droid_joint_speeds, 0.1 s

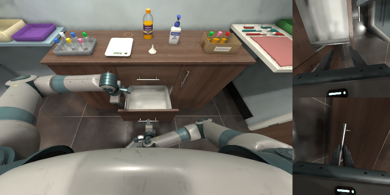R joints 29 18 -108 112 -26 -101 14, 377 -18 429, 77 0 -64, 64 0 77, 12. L joints 65 42 -87 133 55 -92 -1, 467 169 620, 21 0 -98, -98 0 -21, 60. Torso joints 502. Base. Head 0 58. Camera 124 1 1212, 53 0 -85, 0 -100 0

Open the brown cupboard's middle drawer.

[-0.04, -0.01, -0.02, 0.02, -0.04, -0.04, 0.00, 0.95, 0.00, 0.00, 0.00, 0.00, 0.00, 0.00, 0.00, 0.53, 0.000, 0.000, 0.000, 0.00, 0.00, 0.00]
